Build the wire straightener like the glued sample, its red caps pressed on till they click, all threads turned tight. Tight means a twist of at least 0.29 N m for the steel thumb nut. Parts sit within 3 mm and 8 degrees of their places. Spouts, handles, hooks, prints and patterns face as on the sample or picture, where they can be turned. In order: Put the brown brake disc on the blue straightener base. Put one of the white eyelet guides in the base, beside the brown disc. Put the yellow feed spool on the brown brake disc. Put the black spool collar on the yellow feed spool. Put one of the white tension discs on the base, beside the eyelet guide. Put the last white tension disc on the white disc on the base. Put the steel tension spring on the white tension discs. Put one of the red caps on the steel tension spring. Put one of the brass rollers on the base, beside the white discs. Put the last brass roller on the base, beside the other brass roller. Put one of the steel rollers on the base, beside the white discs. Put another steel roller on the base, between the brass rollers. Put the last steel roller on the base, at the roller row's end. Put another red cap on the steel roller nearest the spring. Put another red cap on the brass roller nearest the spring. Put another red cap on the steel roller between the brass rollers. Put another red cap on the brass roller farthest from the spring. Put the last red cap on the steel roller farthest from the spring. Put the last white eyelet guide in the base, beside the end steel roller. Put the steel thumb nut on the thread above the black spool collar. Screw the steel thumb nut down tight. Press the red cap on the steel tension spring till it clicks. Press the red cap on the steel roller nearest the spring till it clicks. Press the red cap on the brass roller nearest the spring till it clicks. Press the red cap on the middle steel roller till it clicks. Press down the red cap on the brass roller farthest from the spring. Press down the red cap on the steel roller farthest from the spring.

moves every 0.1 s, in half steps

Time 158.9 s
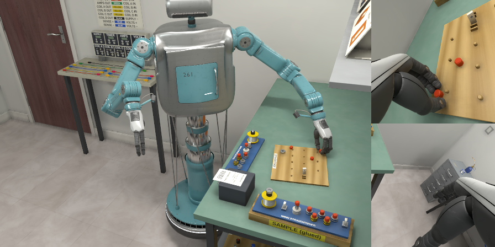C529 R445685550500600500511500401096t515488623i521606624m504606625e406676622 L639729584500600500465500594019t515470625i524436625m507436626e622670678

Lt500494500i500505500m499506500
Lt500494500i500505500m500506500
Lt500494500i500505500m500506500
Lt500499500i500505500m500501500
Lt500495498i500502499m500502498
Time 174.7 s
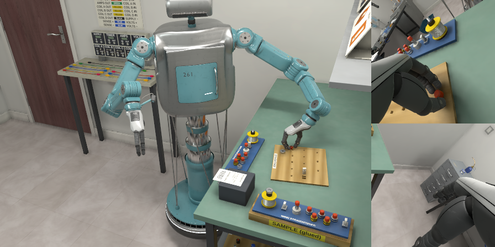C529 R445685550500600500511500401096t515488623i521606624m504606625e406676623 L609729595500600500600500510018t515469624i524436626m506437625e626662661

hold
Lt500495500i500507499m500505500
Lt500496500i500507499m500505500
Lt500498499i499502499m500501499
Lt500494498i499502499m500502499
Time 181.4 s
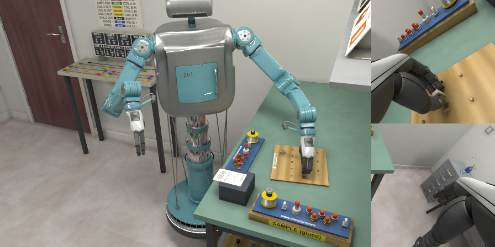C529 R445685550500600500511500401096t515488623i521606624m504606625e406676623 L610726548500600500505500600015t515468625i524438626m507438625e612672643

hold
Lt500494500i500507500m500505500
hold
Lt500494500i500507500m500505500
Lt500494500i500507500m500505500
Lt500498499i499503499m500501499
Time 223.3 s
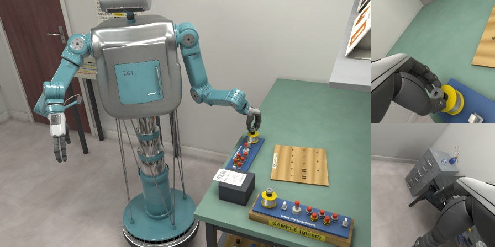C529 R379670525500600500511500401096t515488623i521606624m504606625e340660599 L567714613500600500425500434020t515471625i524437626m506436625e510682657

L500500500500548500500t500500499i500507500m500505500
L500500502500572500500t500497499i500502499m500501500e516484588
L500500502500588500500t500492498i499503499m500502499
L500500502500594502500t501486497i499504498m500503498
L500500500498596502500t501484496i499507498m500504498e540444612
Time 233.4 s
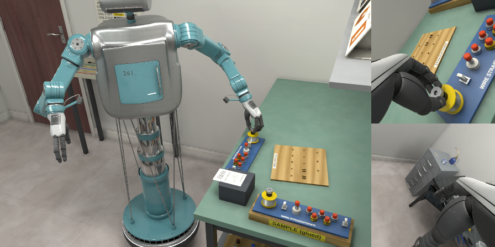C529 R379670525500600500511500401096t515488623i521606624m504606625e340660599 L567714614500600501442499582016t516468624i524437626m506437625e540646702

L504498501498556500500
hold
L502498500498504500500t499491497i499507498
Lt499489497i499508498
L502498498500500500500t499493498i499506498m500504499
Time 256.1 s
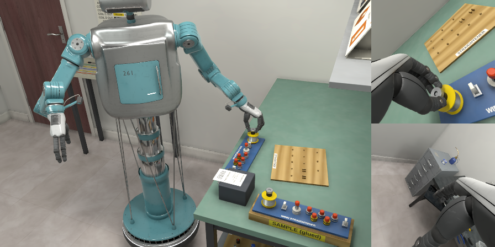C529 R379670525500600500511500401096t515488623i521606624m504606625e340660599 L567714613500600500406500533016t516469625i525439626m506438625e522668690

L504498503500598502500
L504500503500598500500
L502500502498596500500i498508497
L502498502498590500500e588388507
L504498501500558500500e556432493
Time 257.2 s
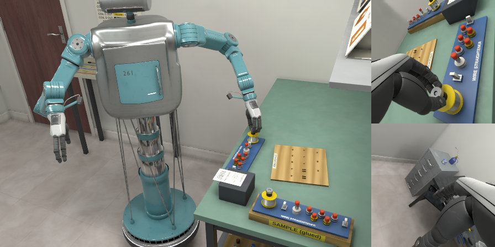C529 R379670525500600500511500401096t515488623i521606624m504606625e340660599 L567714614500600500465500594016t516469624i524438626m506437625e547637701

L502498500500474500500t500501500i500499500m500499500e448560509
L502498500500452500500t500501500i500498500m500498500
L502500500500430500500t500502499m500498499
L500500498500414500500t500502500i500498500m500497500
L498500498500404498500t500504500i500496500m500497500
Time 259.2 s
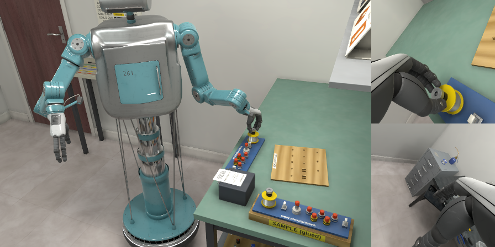C529 R379670525500600500511500401096t515488623i521606624m504606625e340660599 L568714613500600500427500432023t515472625i524434625m506435625e512682657

L500500500500548500500t500500499i500504500
L500500502500572500500m500499500
L502500502500588500500t499500500i500504501
L500500500498594500500i500500501m500501500e534454613
L500500500498596500500t500494499i500501499m500504499
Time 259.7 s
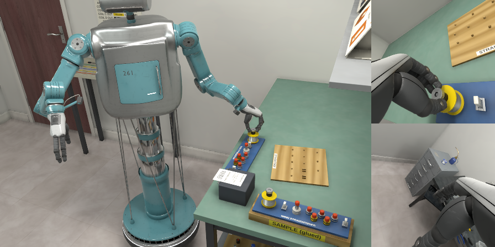C529 R379670525500600500511500401096t515488623i521606624m504606625e340660599 L568714613500600500400500490021t515473625i524438626m506436625e517676679

L500500502500596500500t500489497i499504498m500506498
L500500502500596500500t501486496i499506497m500506497
L500498500498598502500e576398578
L502498500498598502500i499507498m499506498
L502498500500596502500
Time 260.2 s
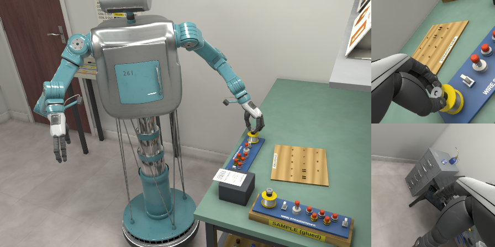C529 R379670525500600500511500401096t515488623i521606624m504606625e340660599 L568715613500600501429500571016t516470624i524438625m506438625e535652701

L500498500500588502500e588392507
L502498500498556500500t499489497i499508498
L502498500498522500500
Lt499491497i499506498m501505498
Lt499493498m501504498
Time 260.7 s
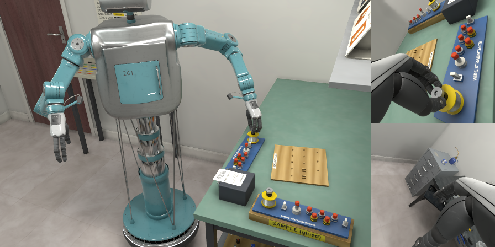C529 R379670525500600500511500401096t515488623i521606624m504606625e340660599 L568715613500600500465500594016t516470624i524438625m506439625e547637701

Li499505498
Lt499496499i499503499m500502499e493506503
Lt500499500i500500501m499500500
L502498500500486500500t500501500i500499500m499499500e466538509
L500498500500464500500t500501500i500499500m499499500
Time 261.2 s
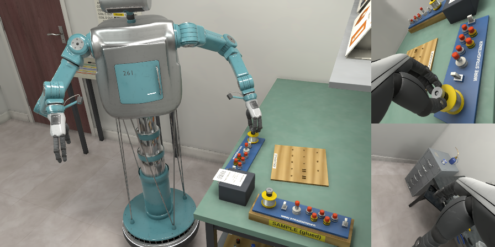C529 R379670525500600500511500401096t515488623i521606624m504606625e340660599 L568715613500600500464500593019t516471624i524437626m506438625e544641702

L500498500500440500500t500502500i500498500m500498500
L500500500500420500500t500502500i500497500m500497500
L498500500500408500500t500503500i500497500m500497500
L498500498500404498500t500502500m500497500
L498500498502404498500t499500500i500498500e426586411
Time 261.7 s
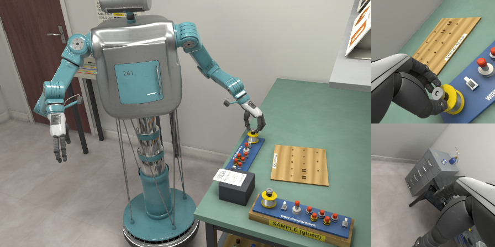C529 R379670525500600500511500401096t515488623i521606624m504606625e340660599 L568714614500600500411500545026t516475624i524433626m506434625e519668693

L500502498502404500500m500498500e459564408
L500502498500404500500t499500500e492542412
L502500500500404498500e503534407
L502498500502404498500m501500500
L500500500502404500500
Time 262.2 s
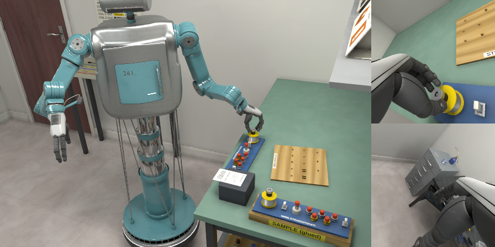C529 R379670525500600500511500401096t515488623i521606624m504606625e340660599 L568714613500600499408500461027t515474624i524432626m506432625e513680669

L500500498502424500500e493514410
L500500498502462500500
hold
hold
hold
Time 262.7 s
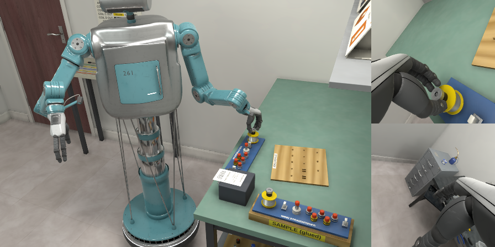C529 R379670525500600500511500401096t515488623i521606624m504606625e340660599 L568714613500600500427500432027t515474624i524432626m507432625e512682657

Lt500497500i500504500m500502500
L500502500500506500500t500495500i500506500m500505500
L500502500500524500500i500506500
L500500500500548500500t500496500i499507499m500505500
L502500502500578500500t500501500i499507500m499500500
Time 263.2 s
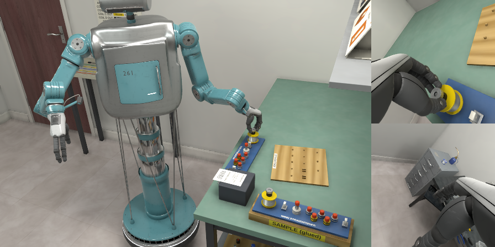C529 R379670525500600500511500401096t515488623i521606624m504606625e340660599 L568714613500600500416500445019t516471625i524438626m507436625e513681663

L502500502500602500500t500498499i499502499m500501499e530462623
L500500502500612500500t500490497i499503498m500503498
L498500502498608500500t500483495i499505497m500506497e551428622
L498498502498570500500t500483495i499507498m499506498
Li499508498
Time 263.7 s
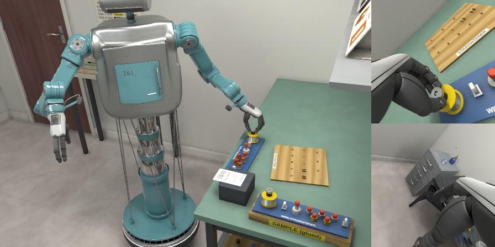C529 R379670525500600500511500401096t515488623i521606624m504606625e340660599 L567715613500600500404500527016t517469624i524438625m506438624e522668691

Lt499486496m500506498
hold
hold
hold
L502500500500534500500
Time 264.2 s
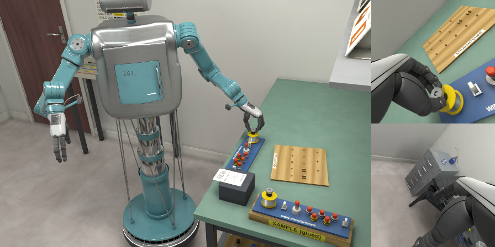C529 R379670525500600500511500401096t515488623i521606624m504606625e340660599 L567715613500600500404500529016t516470624i524439626m507438624e522668691

L502500500500570500500
L502498502500584500500
L502498502500584500500e588390543
L502498502500586502500e596384522
L502500502500580502500e581400503
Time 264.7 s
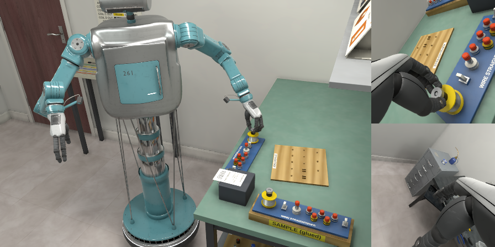C529 R379670525500600500511500401096t515488623i521606624m504606625e340660599 L567715613500600500445500584016t516469624i524439626m507438624e540645702

L502498500500550500500
hold
L502498500500504500500
hold
hold
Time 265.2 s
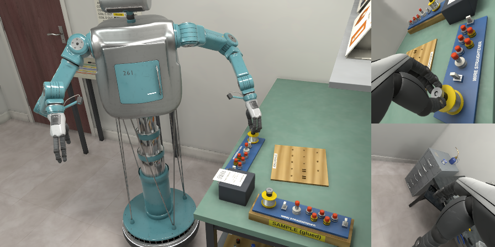C529 R379670525500600500511500401096t515488623i521606624m504606625e340660599 L568715613500600500465500594016t516470624i524439626m507438624e547637701

Lt499493498i499504499m500503499e491510505
L502498500500494500500t500499500i500501500m500501500
L502498500500474500500t500501500i500499500m500499500e448558509
L500500500500452500500t500501500i500498500m500498500
L498500500500430500500t500502500i500498500m500497500
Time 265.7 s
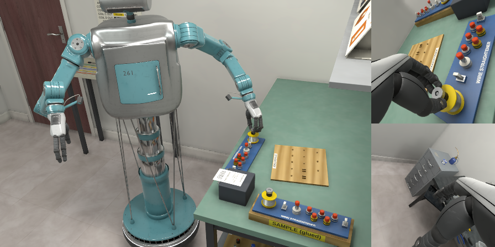C529 R379670525500600500511500401096t515488623i521606624m504606625e340660599 L568714614500600500449500586020t516472624i525437626m507437625e537648702

L498500500500414500500t500502500i500497500m500497500
L500500500500406500500t500503500i500497500m500497500
L498500498500404500500t500501500i500496500e419592417
L498500498502402500500i499497499e444574408
L500500498502402498500i499499499e473554406
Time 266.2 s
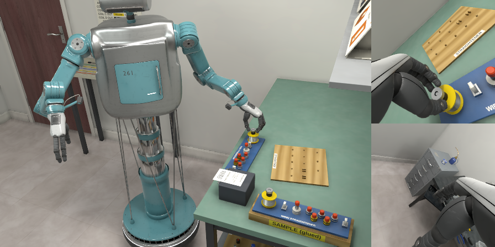C529 R379670525500600500511500401096t515488623i521606624m504606625e340660599 L568714613499600499402499520026t516474624i524432626m507433625e515673686

L500502498502404498500t499500500e499538409
L500500498502404498500
L502500498502404500500e490530391
L500500498500410500500
L500500500502442500500
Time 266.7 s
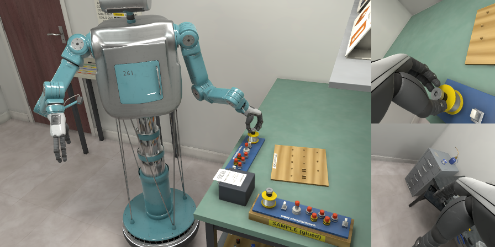C529 R379670525500600500511500401096t515488623i521606624m504606625e340660599 L568714613500600499416499445027t515474624i524432625m507433625e512682660

hold
hold
hold
hold
Lt500495500i500504500m500504500
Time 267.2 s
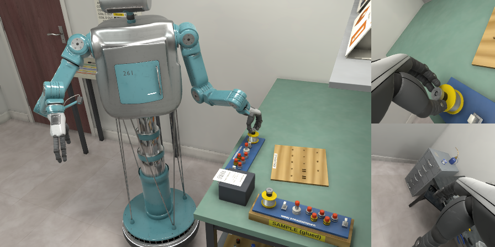C529 R379670525500600500511500401096t515488623i521606624m504606625e340660599 L568714613500600500427500432026t515474624i524432625m507433625e511682657

L502500500500506500500
L502500500500526500500t500495500i500504500m500504500
L502500500498548498500t500501500i500504500m500504500
L500500502498578500500i500504500m500499500e518480596
L500500502500602500500i500504500
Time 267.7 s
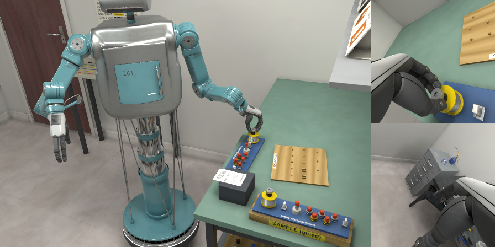C529 R379670525500600500511500401096t515488623i521606624m504606625e340660599 L568714613500600500405500468020t515473625i524438625m507436625e513680668

L500500502500612500500i500505500
L498500500500608500500t500494499i500501500m499503500e549428620
L498500500498570502500t501487497i499503498m499506498
L498500500498528502500t501482495i499506497m499508497
Li499508497
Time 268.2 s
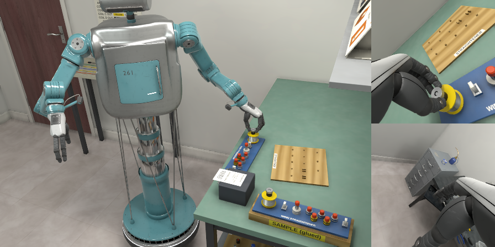C529 R379670525500600500511500401096t515488623i521606624m504606625e340660599 L568715613500600500404500529016t516470624i524438625m506439624e522668691

Lt500487497m500505499
Lt500490497i499506498m500504499
L502498500500518500500
L500500500500550500500
L500500500500574500500
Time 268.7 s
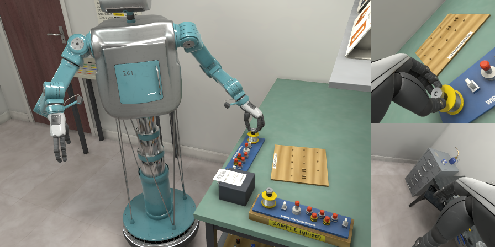C529 R379670525500600500511500401096t515488623i521606624m504606625e340660599 L568715613500600500414500550017t515470624i524439625m506439625e525664695

L502498502500582500500t501488497e581402550
L502498502500584500500t501487496i498507498m500505498
L500500502500584502500t500486496i498508498e587394515
L500498500500566502500t500485496m500506498e561426500
L502498500498532500500t500486496i499510497
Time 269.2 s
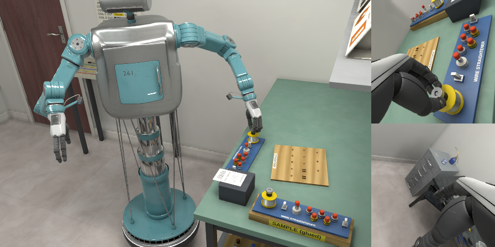C529 R380670525500600500511500401096t515488623i521606624m504606625e340660599 L568715613500600500463500593016t516470624i524438626m506439625e545640702

Lt500488497i499508497m500505498
L500498500500500500500t499490498i499507498m500503499
hold
Lt500492498i499505499
Lt500497499i500502499m500501499
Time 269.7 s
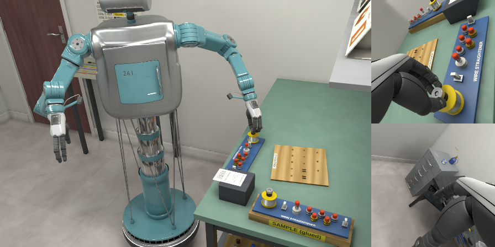C529 R379670525500600500511500401096t515488623i521606624m504606625e340660599 L568714613500600500464500593017t516470625i524438626m506439625e545639702

L502500500500496500500t500500499i500499500m500499500e483518505
L502500500500476500500t500501500i500499500m500499500e448558506
L500500502500452500500t500502500i500498500m500498500
L498500500500428500500t500502500i500498500m500497500
L498500500500414500500t500503500i500496500m500496500
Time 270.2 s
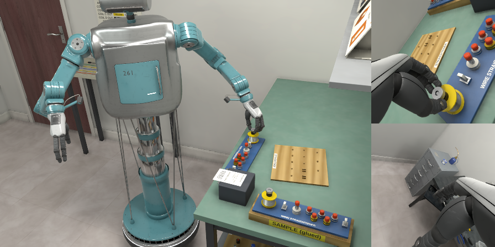C529 R379670525500600500511500401096t515488623i521606624m504606625e340660599 L568714614500600500437500578022t516473625i525435626m506436625e531655701

L498500498500406500500t500502500
L498500498502404500500m500498500e422588418
L498500498502404500500i499499500m500498500e456566413
L500502500502404498500e486546415
L502502500502404498500e497538410
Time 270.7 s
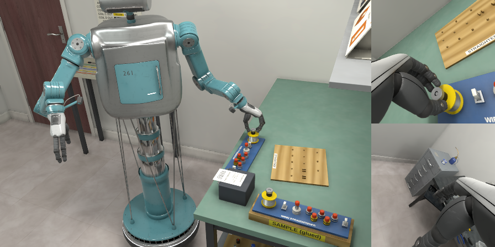C529 R379670525500600500511500401096t515488623i521606624m504606625e340660599 L568715613500600500400500494027t515475625i524432626m506432625e514676682

L502500498502404498500
L500500498500404500500e484532388
L500500498500410500500
L500500500502442500500
hold
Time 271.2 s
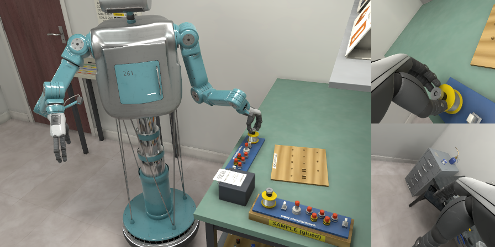C529 R379670525500600500511500401096t515488623i521606624m504606625e340660599 L568714613500600500427499432028t515475625i524432626m506432625e511682657

L502500502
hold
hold
Lt500494500i500506500m500504500
L500500500500506500500
L500500500500524500500i500506500m500504500
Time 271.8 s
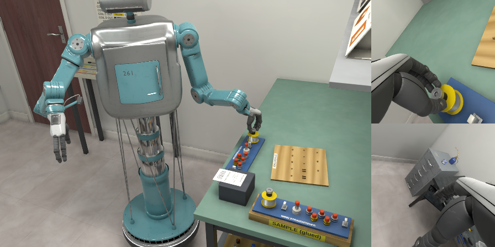C529 R379670525500600500511500401096t515488623i521606624m504606625e340660599 L568714613500600500426500433021t516471625i524436626m506435625e511682657

L502500500500548500500t499500499i500507499m500505500
L502500502500578500500i500501499e518478596
L500500502500602500500t500495499i500502499m500500499
L500500502500614500500t500488498i499503499m500501499
L498500502498608500500t501482496i499507498m500503498e551432622
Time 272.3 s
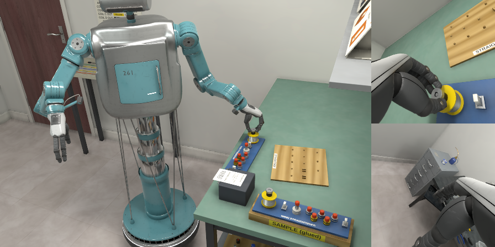C529 R379670525500600500511500401096t515488623i521606624m504606625e340660599 L568715613500600501400500499018t516471625i524439625m506437625e516675681

L500498502498570500500t501482495i499508498m500505498
Li499509497m500506498
L502500500t500484495i498510497
hold
hold
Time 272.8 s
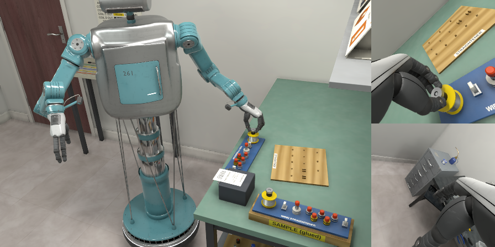C529 R379670525500600500511500401096t515488623i521606624m504606625e340660599 L568714613500600500404500529016t516469624i524439626m506438625e521669691

L502500500500534500500
L502500502500568500500
L502500502500584500500
L502500502500586500500e588392545
L502500502500586500500e595384524
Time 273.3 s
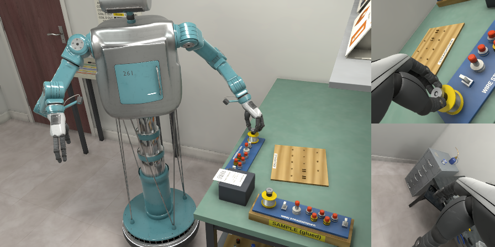C529 R379670525500600500511500401096t515488623i521606624m504606625e340660599 L568715613500600500433500574016t516469624i524439626m506438625e535652701

L502500502500578502500e580402505
L504500501500550502500
L502500500500520500500
hold
hold
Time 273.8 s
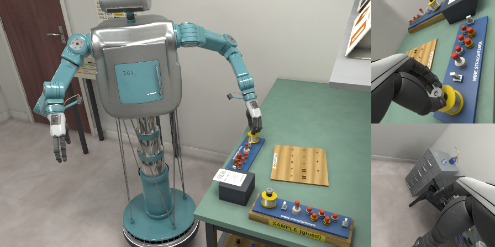C529 R379670525500600500511500401096t515488623i521606624m504606625e340660599 L568715613500600500465500594016t516469624i524439626m506438625e546638701

Lt500492498i499505499m500503499e489512504
L502498502500494500500t500501500i500501500m500501500
L502498502500476500500i500499500m500499500e448556508
L500500500500454500500t500502500i500499500m500498500
L500502500500430500500t500502500i500498500
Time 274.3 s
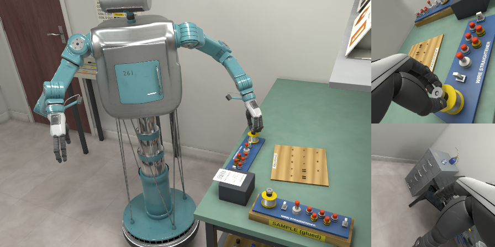C529 R379670525500600500511500401096t515488623i521606624m504606625e340660599 L568714614500600500449500586020t516471625i525437626m506436625e536649702

L498500500500412500500t500502500i500498500m500497500
L498500498500404500500t500503500i499495499m500496500
L498500498500404500500m500497500e420590418
L500500498502404500500i499497499e454566413
L500500498502404498500e486546415
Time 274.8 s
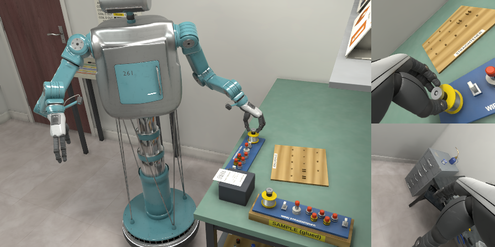C529 R379670525500600500511500401096t515488623i521606624m504606625e340660599 L568715613499600499402499520028t516474625i524431625m506432625e514674686

L502500498502404498500i500501500e499536409
L502500500502404498500
L500500498502404500500t499500500
L500500498502410500500e489520395
L500500498502444500500
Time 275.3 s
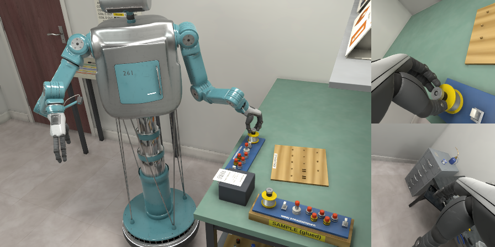C529 R379670525500600500511500401096t515488623i521606624m504606625e340660599 L568714613499600499416499445027t515475625i524432625m506432625e511682659

L502500500502478498500
hold
hold
hold
L502500500500502500500t500494500i500505500m500505500
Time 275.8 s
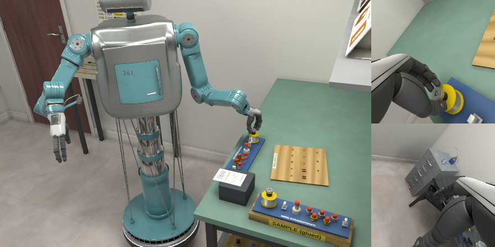C529 R379670525500600500511500401096t515488623i521606624m504606625e340660599 L568714613500600500427500431027t515475625i524432625m506432625e511682656

L502500500500506500500
L502500500500526500500t500494500i500505500m500505500
L500500500500550500500t500500499i500505500m500505500
L502500502498578500500i500505500m500500499
L500502502500600502500t500496499i500501500m500501500e528466622
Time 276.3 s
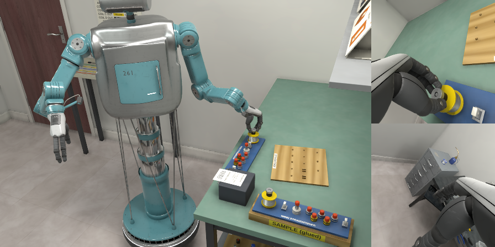C529 R379670525500600500511500401096t515488623i521606624m504606625e340660599 L568715613500600500408500460019t515472624i524439626m506438625e512680667

L500500500500612500500t501489498i499502499m500502499
L498500500500608500500t501483496i499504498m500506498
L500498502498568502500t501481495i499507497m500507497
L500498502498526502500t500483495i499508497
Lm500508497
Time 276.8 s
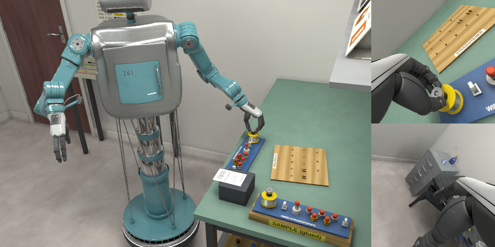C529 R379670525500600500511500401096t515488623i521606624m504606625e340660599 L568715613500600500404500529016t516469624i524438625m506438625e520669690

hold
L502500500
L502500500500518500500e519480519
L502500500500552500500
L502500500500576500500
